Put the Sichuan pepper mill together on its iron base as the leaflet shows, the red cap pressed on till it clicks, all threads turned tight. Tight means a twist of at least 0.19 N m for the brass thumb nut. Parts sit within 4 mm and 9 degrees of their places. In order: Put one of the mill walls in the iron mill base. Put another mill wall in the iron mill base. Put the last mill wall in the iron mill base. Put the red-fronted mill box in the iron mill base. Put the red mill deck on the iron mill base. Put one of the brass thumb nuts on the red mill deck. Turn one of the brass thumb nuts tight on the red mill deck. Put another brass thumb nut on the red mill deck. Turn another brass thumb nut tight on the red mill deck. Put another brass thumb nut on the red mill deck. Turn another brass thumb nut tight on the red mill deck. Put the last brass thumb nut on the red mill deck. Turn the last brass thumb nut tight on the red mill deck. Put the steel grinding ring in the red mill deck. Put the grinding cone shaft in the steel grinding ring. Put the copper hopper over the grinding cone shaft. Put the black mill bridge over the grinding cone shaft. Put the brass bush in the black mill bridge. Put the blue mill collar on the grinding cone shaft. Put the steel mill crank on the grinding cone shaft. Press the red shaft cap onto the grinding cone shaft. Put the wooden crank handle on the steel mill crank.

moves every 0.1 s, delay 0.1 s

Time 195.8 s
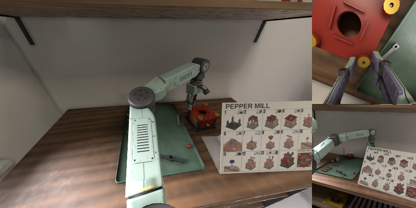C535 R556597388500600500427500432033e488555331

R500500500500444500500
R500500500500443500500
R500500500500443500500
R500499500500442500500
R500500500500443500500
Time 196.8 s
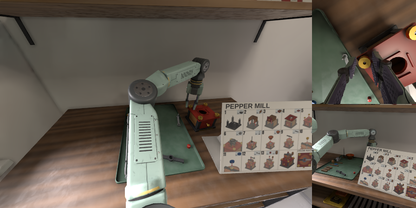C535 R556597387500600500597500477033e489547328

R500501500500444500500e499504502
R500500500500443500500
R500500500500442500500e500499499
R500499500500442500500e500501500
R500500500500446500482e500503501
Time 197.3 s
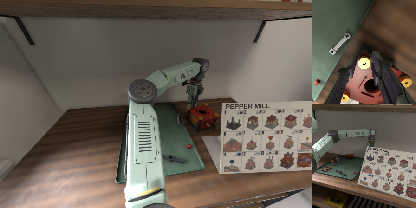C535 R556597387500600500568500573033e488547328

R500500500500465500500
R500500500500490500500
R500500500500521500500
R500500500500546500500
R500500500500558500500
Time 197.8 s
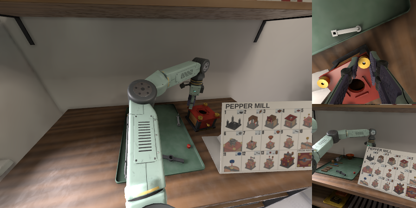C535 R556597388500600500535500594024e488548329

R500500500500559500500
R500500500500558500500
R500500500500559500500
R500500500500559500500
R499500500500559500500
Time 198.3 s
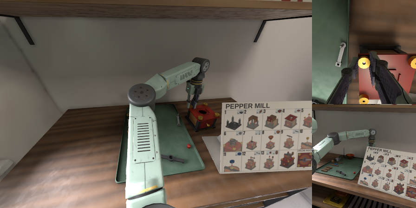C535 R556597388500600500599500512023e488553330

R499500500500559500500
R499500500500558500500
R499500500500558500500
R499500500500559500500
R499500500500560500500
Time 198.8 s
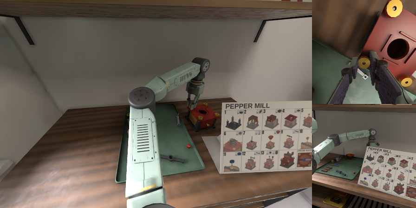C535 R556597387500600500555500417023e488556332

R499500500500558500500
R498500500500560500500
R498500501500556500500
R498500501500544500500
R499500501500530500500
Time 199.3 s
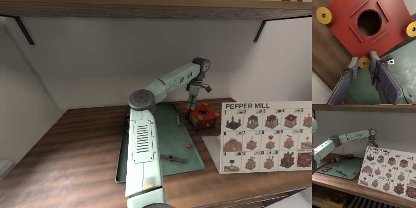C535 R556597387500600500451500413023e488559333

R499500501500525500500
R499500501500523500500
R499500501501523500500
R499500501501522500500e498493498
R499500500500514500500
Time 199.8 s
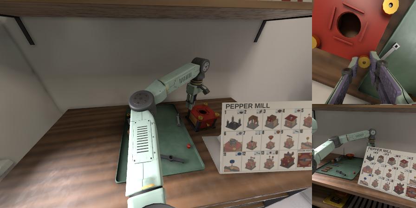C535 R556597388500600500417500445023e488560333

hold
hold
R499500500500511500500
R499500500500520500500
R499500500500515501500
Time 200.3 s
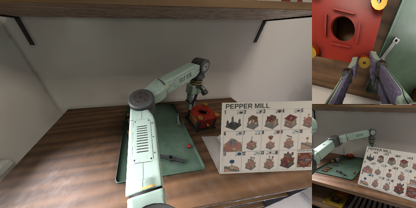C535 R556597388501600500408500461023e488559333

hold
hold
R499500500500511500500
R499500500500520500500
R499500501500514500500
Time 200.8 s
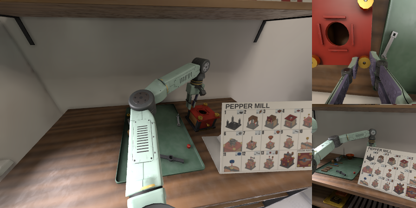C535 R556597387500600500402500480023e488559333

R499500501
R499500501501501500500
hold
hold
R499500501500511500500
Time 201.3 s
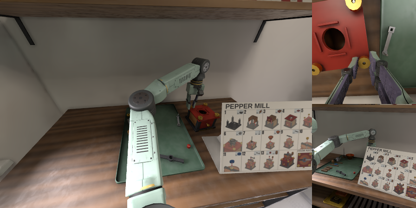C535 R556597387500600500400500492022e488559333

R499500501500519500500
R499500502500514500500
hold
hold
R500500500500500500500
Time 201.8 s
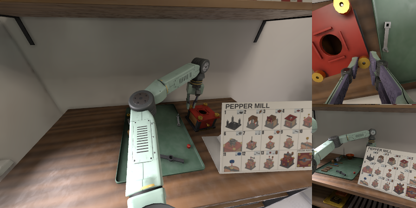C535 R556597387500600499401500510023e488560333

hold
hold
hold
R500500500500500500510
hold
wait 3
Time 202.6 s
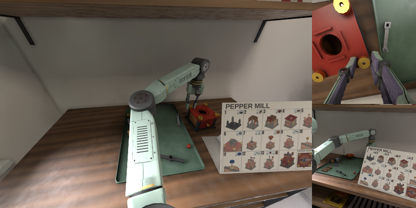C535 R556597387500600499401500510034e488560333

hold
R500489501501501500500
R498479501501501500524
R489479499500499500500
R476487496500496500500
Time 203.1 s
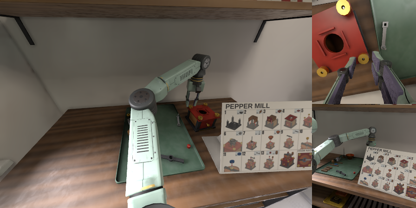C535 R555592387500600500401500511036e489558332

R459498494500493500500
R446506492500491500500
R439511491500490500500e444498480
R437513490499489500500e445495474
R437513489499489500500
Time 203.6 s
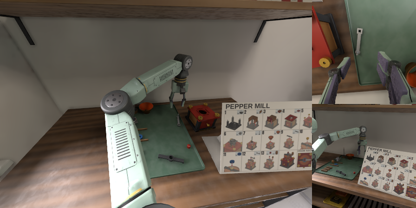C535 R530593383500600501400500496057e468556326

R435513490499489500500
R436513490499490500500
R437513490499490500500
R438513490499490501500
R437513490500490501500
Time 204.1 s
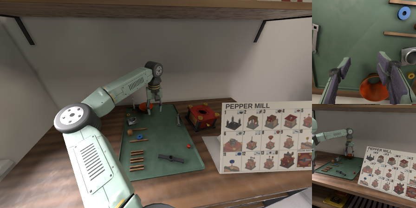C535 R495600378501600500403501476057e442559310

R438512491500490500500
R444511492499490500500
R454509493499492501500
R468507495500495501500
R484503497
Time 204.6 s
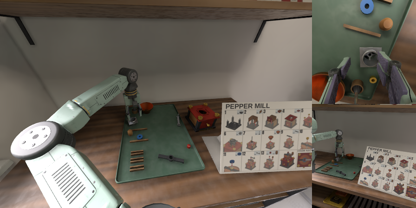C535 R466606373500600500408500460057e428564295

R495501499500499500500
hold
hold
R500507500
R500514500500501501500
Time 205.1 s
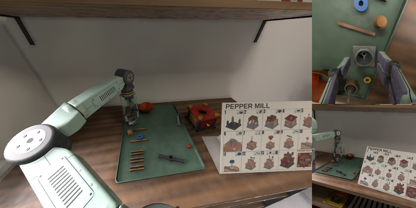C535 R463607373500600500409501459057e426564292

R500515500
R500511500
R500506500
hold
hold
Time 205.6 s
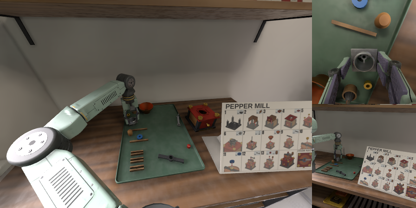C535 R463612373500600500409500460057e425567292

R500500500500500500479
hold
hold
hold
hold
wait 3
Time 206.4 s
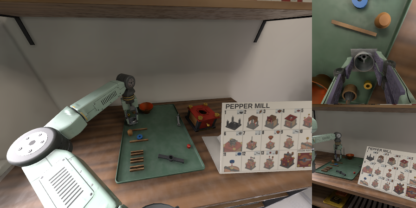C535 R463612373500600500409500460044e425567292

hold
R500500500500500500491
hold
hold
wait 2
R500494500
